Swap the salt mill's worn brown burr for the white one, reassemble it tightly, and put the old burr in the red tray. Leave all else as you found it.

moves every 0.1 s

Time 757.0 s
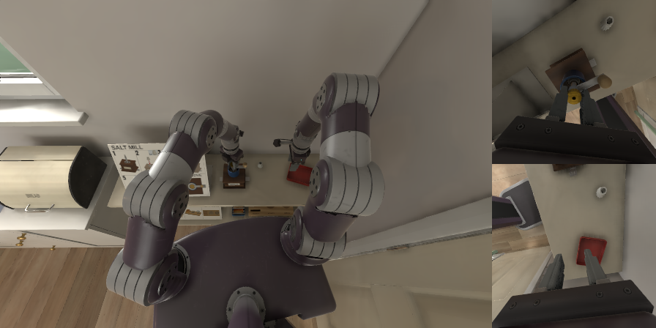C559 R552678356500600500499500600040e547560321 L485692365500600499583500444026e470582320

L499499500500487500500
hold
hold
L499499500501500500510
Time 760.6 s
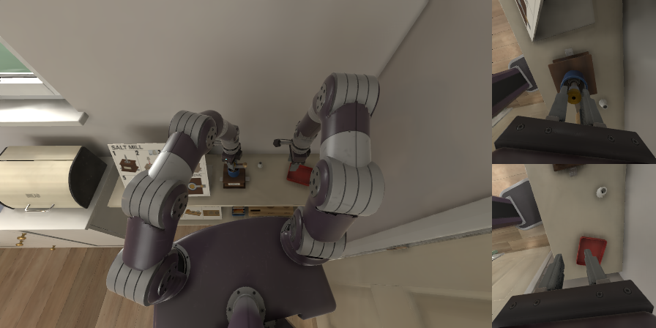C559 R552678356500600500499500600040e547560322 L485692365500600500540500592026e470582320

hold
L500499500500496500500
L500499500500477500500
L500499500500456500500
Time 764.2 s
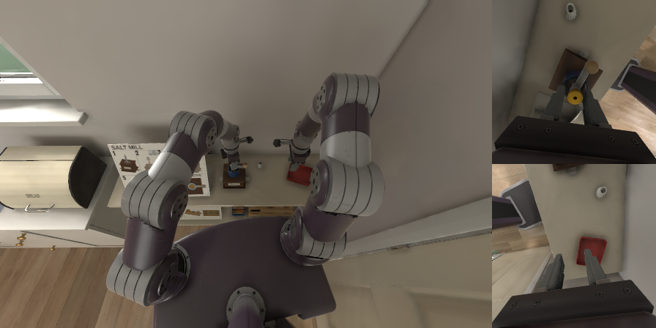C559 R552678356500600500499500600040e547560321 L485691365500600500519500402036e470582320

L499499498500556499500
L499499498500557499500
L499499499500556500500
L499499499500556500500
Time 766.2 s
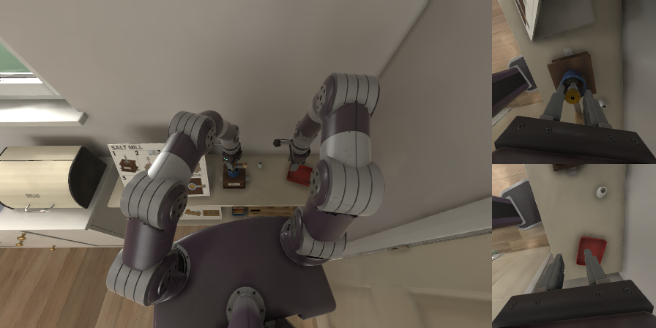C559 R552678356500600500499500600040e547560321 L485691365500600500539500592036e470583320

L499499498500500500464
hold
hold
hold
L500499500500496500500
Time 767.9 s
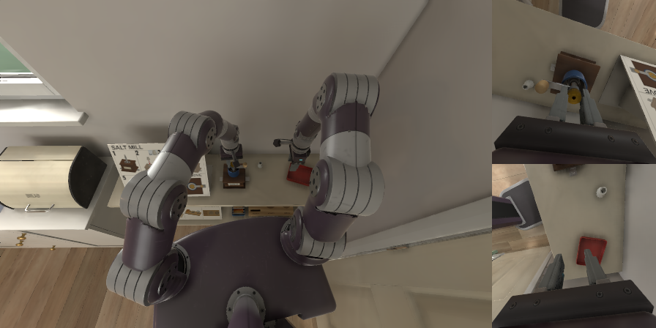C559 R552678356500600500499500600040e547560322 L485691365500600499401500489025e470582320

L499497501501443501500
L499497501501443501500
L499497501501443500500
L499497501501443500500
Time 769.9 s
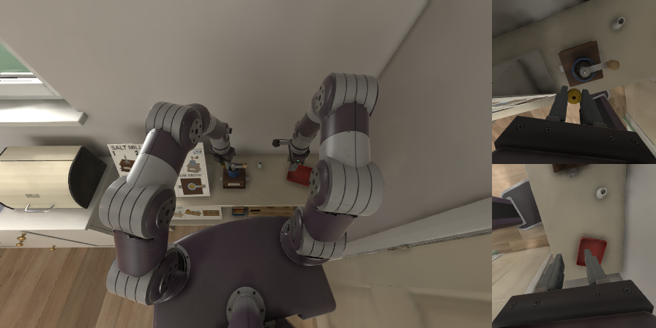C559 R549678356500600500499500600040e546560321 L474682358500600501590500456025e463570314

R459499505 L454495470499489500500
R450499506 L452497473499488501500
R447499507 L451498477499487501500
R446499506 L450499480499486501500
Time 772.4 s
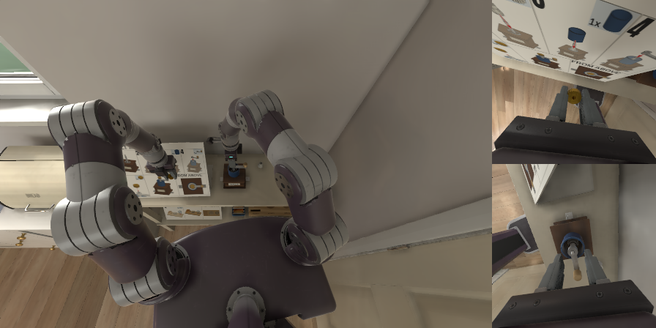C559 R485687364500600500499500600040e508574327 L419680343500600500600500510025e431564306

R502519496
R501518498
R501514499
R501509499
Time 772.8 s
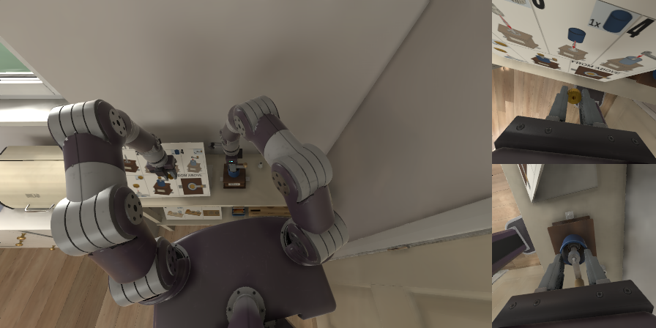C559 R486694364500600500499500600040e507580329 L419680343500600500600500510025e431564306

R501504499
hold
hold
R501499499500500500460
hold
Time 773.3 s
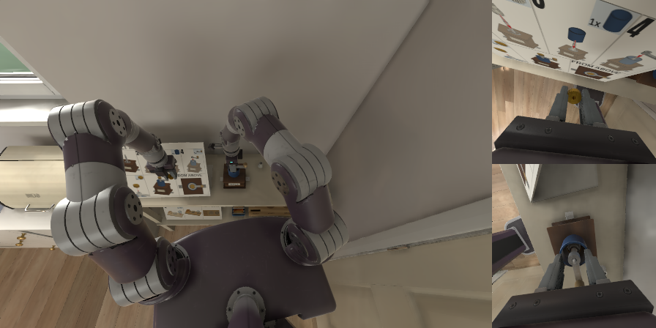C559 R486695364500600500499500600032e507580329 L419680343500600500600500510025e431564306

hold
hold
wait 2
R501485499
R504471499
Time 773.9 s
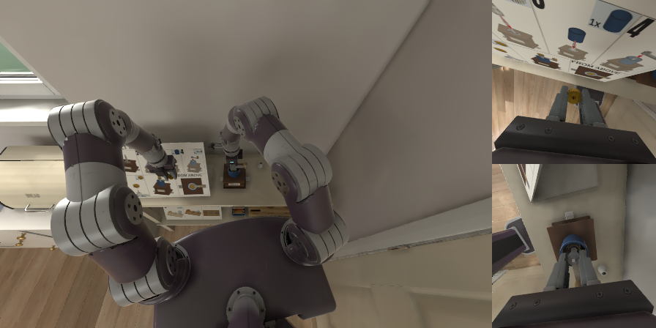C559 R486693364500600500499500600023e507579328 L419680343500600500600500510025e431564306

R519468498
R536475498500500500500
R548487498
R553499498
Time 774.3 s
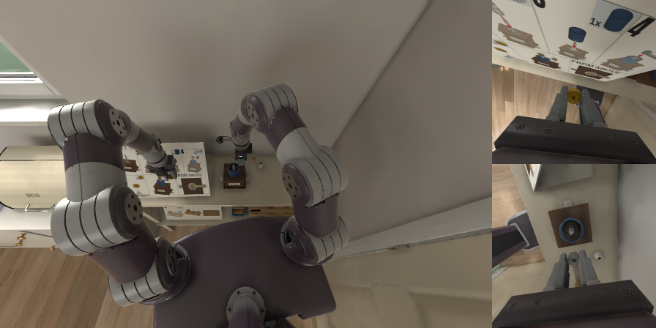C559 R498683364499600500499500600023e516569326 L419680343500600500599500510025e431564307

R553511499
R550520498
R543531498
R535540498
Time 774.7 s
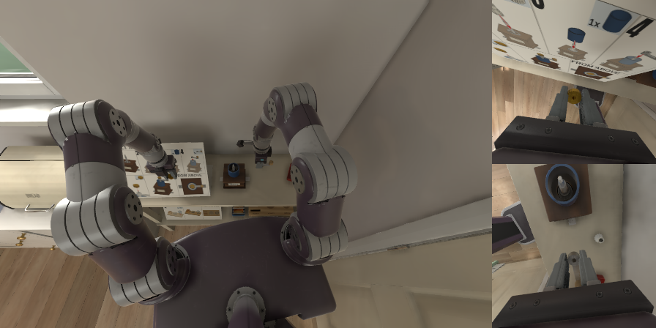C559 R516689363499600500499500600023e527572331 L419680343500600500600500510025e431564306

R526546499
R519550498
R511552498
R506550498
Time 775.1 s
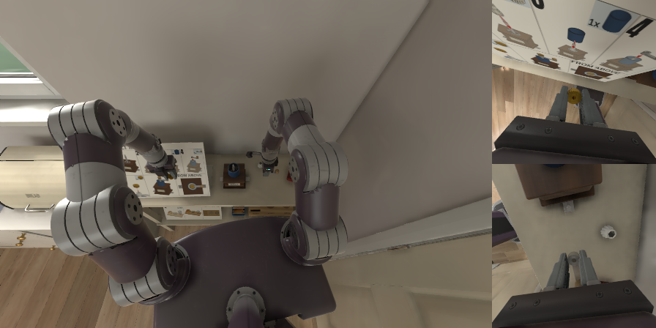C559 R526711363500600499499501600023e530589339 L419680343500600500600500510025e431564306

R503538499
R501523499
R501515499
R500514499
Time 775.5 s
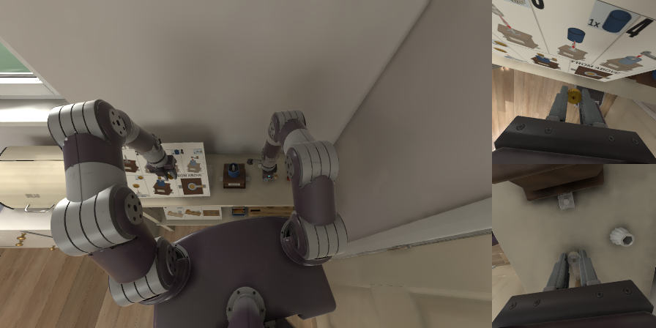C559 R527724363500600500499500600023e530600341 L419680343500600500600500510025e431564306

R500511499
R500507499
R501503499
hold
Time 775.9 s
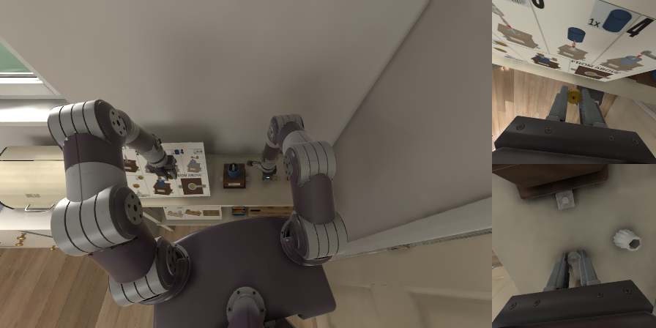C559 R527727363500600500499500600023e530603342 L419680343500600500600500510025e431564306

hold
hold
R500501499500500500517
hold
hold
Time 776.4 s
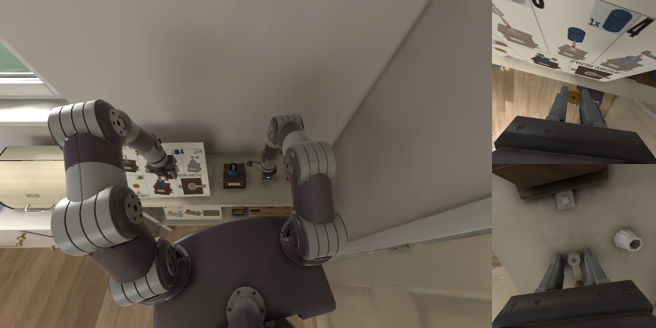C559 R527728363500600500499500600040e530604342 L419680343500600500600500510025e431564306

hold
R501486499
R501464499
R499449500
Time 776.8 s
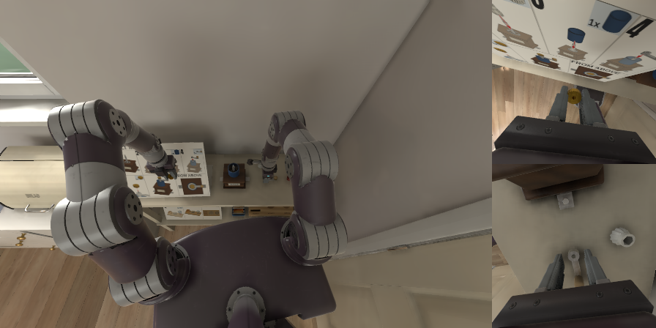C559 R527721363500600500499500600040e530598340 L419680343500600500600500510025e431564306

R497445499
R493447499500500500536
R487449500
R478453500
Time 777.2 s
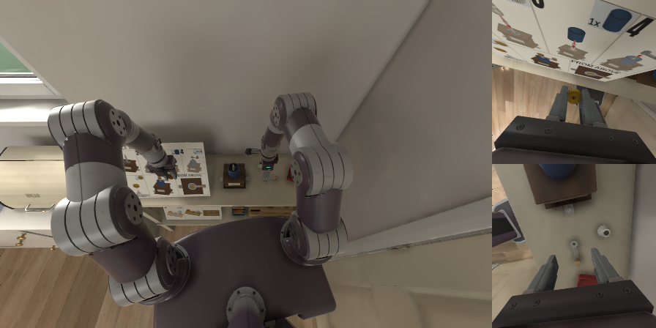C559 R524699363500600501499499600076e529578334 L419680343500600500600500510025e431564306

R470458500
R462466500
R455475500
R450484500
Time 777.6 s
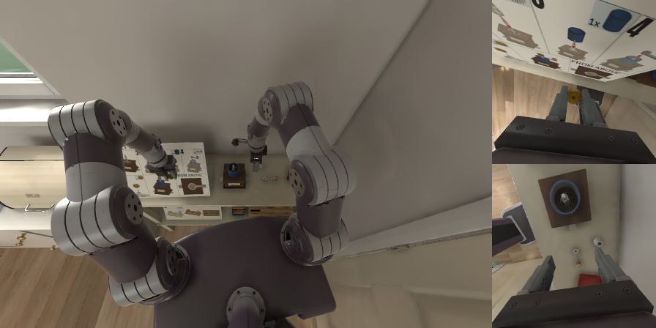C559 R509685363500600501499499600076e521569327 L419680343500600500600500510025e431564307

R448493500
R451506500
R459521500 L501499499
R472529500
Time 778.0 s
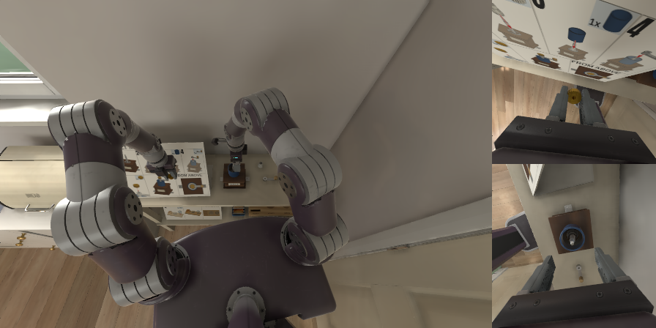C559 R489687364501600500499500600076e510574327 L419680343500600500600500510025e431564306

R488527499
R498524499
R501523499
R501520499
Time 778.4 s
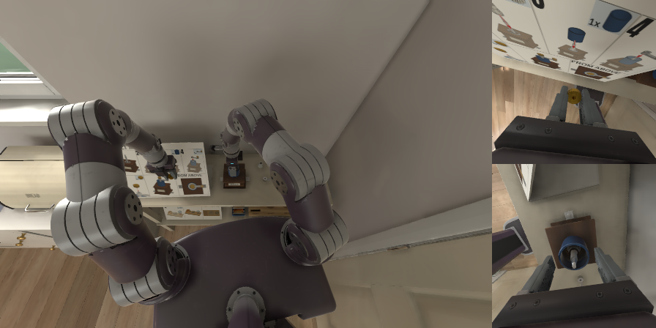C559 R486699364500600500499500600076e506583330 L419680343500600500600500510025e431564306

R500516499
R500509499
R501504499
R501500499
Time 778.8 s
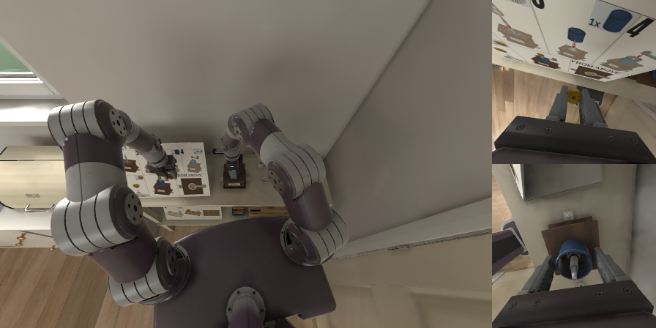C559 R486703364500600500499500600076e505587331 L419680343500600500600500510025e431564306

hold
R500499499500500500460
R501499499500500500460
R501499499500500500460
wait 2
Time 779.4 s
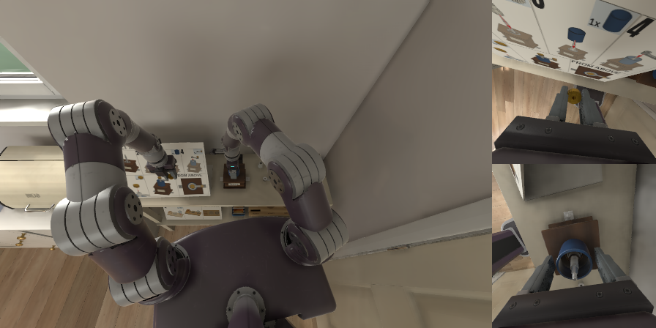C559 R486703364500600500499500600076e505587331 L419680343500600500600500510025e431564306

hold
R501499499500500500460
R501499500500500500490
R501499500500500500490
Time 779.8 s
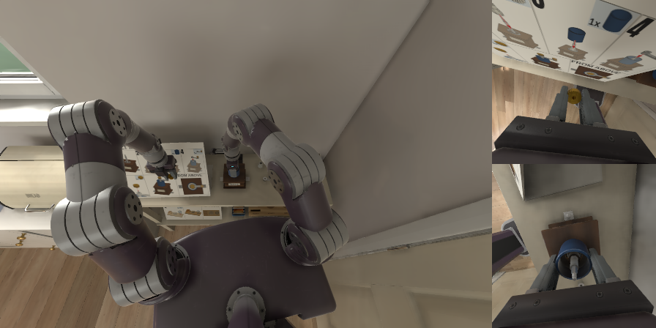C559 R486703364500600500499500600058e505587331 L419680343500600500600500510025e431564306

R500499499500500500490
hold
hold
R501499499
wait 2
R501486499
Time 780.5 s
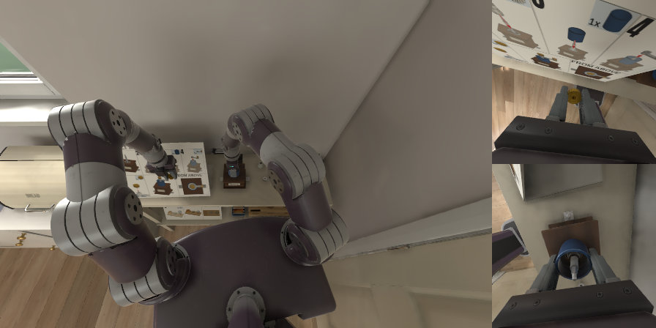C559 R486703364500600500499500600058e505587331 L419680343500600500600500510025e431564306

R501471499
R501457499
R503452497
R516458490
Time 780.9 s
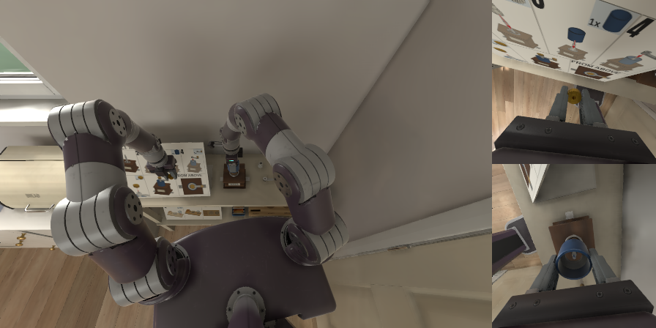C559 R486688363500600501499499600058e508575327 L419680343500600500600500510025e431564306

R530470481
R541488474
R545503471
R543519472
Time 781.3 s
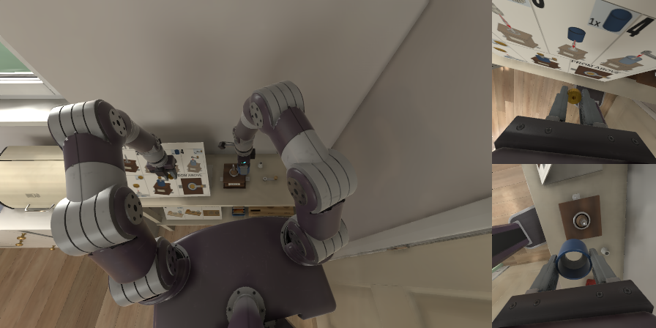C559 R499681356500600501499499600058e517565322 L419680343500600500599500510025e431564306

R537531476
R528542482
R519548487
R512552491
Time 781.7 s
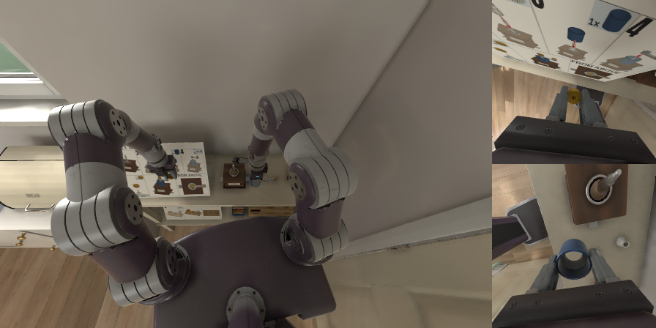C559 R512696347500600500499500600057e520575328 L419680343500600500600500510025e431564307

R507550495
R503538497
R501525498
R501518499
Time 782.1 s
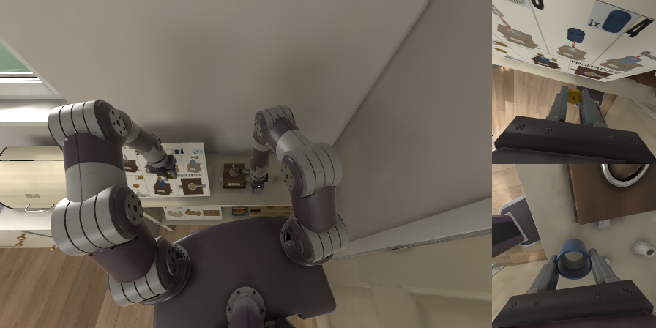C559 R514716345500600500499500600057e519590333 L419680343500600500600500510025e431564306

R501516499
R500512499e501514499 Le500501502
R500508499e501509497
Re501505498
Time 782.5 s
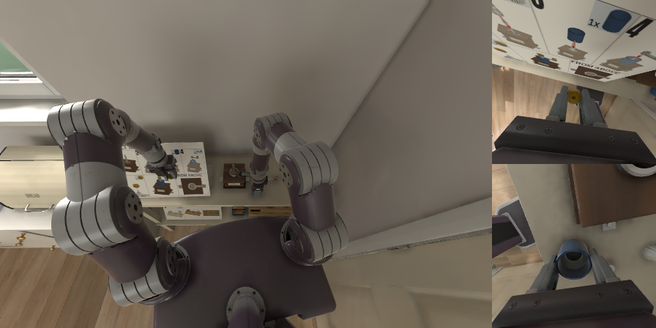C559 R515721345500600500499500600057e519596333 L419680343500600500600500510025e431564306

R500500499
R500500500
hold
R501500500500500500519
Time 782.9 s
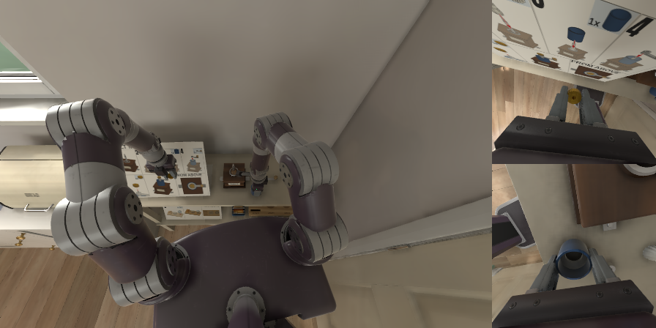C559 R514721346500600500499500600057e519595333 L419679343500600500600500510025e431563306

hold
hold
hold
R500496498
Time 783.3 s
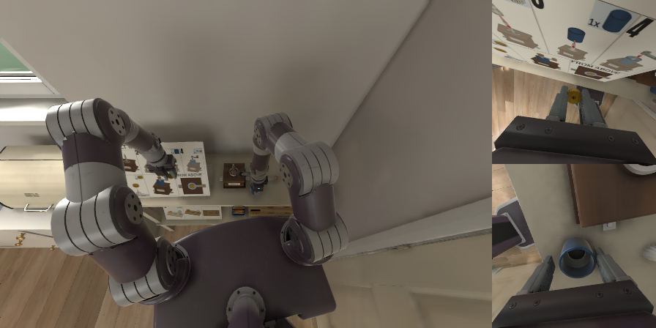C559 R515721345500600500499500600076e519595333 L419679343500600500600500510025e431563306

R500476498
R500455499
R498446501
R495446503500500500464
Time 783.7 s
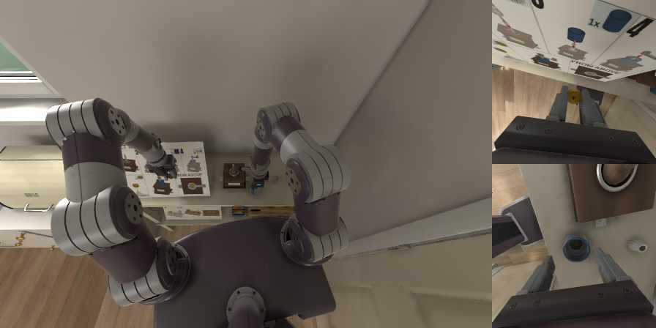C559 R514706346500600501499499600076e520581329 L419679343500600500600500510025e431563306

R489448507
R482452511499500500500
R473461517
R464470522
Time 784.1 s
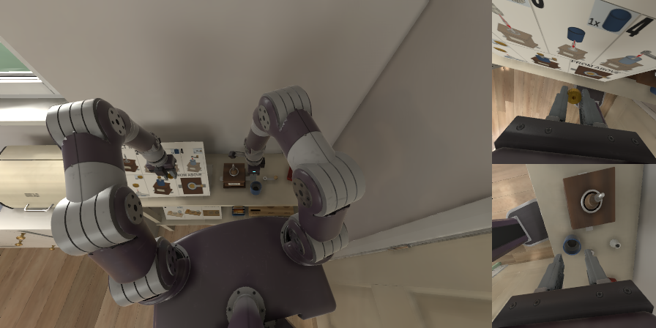C559 R507687351500600501499499600040e519567322 L419679343500600500600500510025e431563307

R459483525
R457494527
R463512524
R472527518
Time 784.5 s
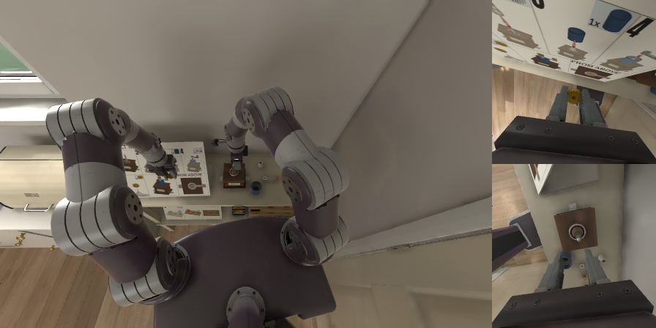C559 R490684361501600500499500600040e511572325 L419679343500600500600500510025e431563306

R485531509
R495527502
R500525499
R501524499
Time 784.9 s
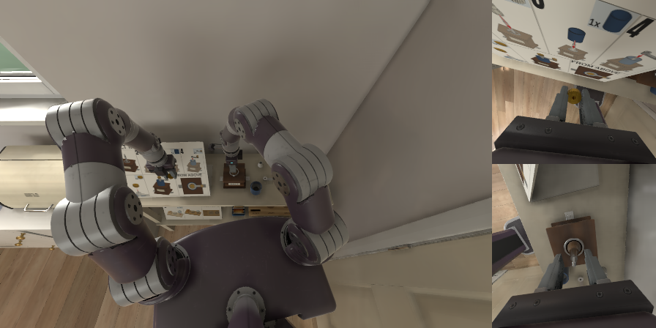C559 R486697364501600499499501600040e507583329 L419679343500600500600500510025e431563306

R501520499
R501514499
R501507500
hold
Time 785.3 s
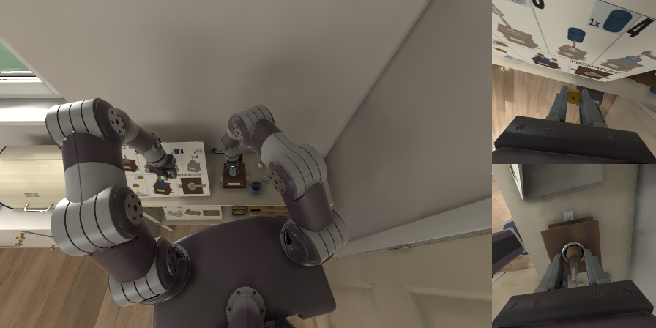C559 R486703364500600500499500600040e506588330 L419679343500600500600500510025e431563306

hold
R501499498500500500460
hold
hold
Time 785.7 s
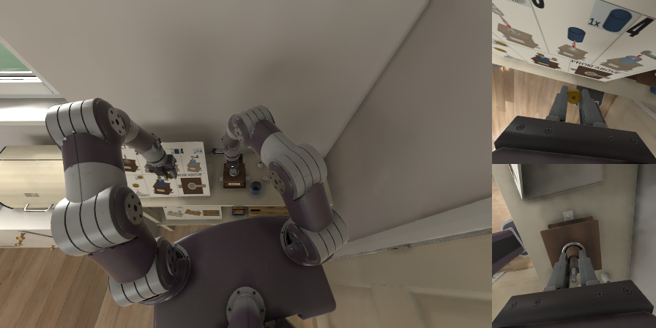C559 R486703364500600500499500600021e506588331 L419679343500600500600500510025e431563306

hold
hold
hold
R500490499
R500480499
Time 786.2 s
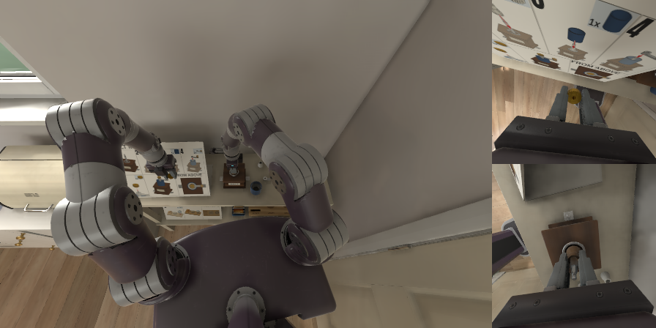C559 R486701364500600500499500600021e506587330 L419679343500600500600500510025e431563306

R501470499
R501464499
R501461499
R503462500
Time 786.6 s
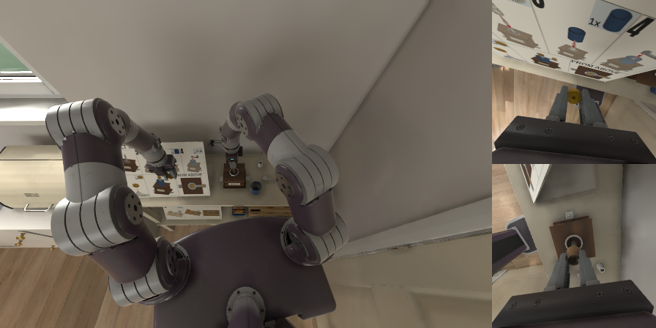C559 R486686364500600500499500600021e508576327 L419679343500600500600500510025e431563306

R518468505
R535476510
R547485514
R552493515
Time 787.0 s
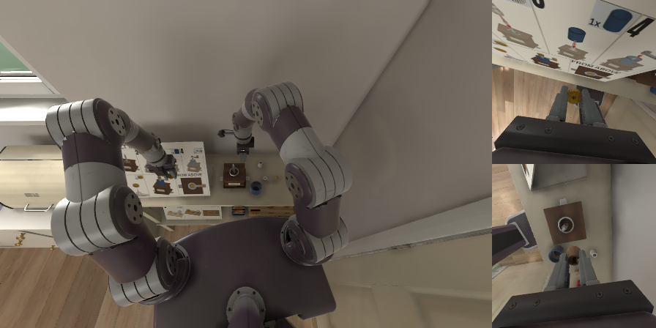C559 R500678369499600500499500600021e517568326 L419679343500600500599500510025e431563306

R554500515
R553504515
R552511515
R550517514
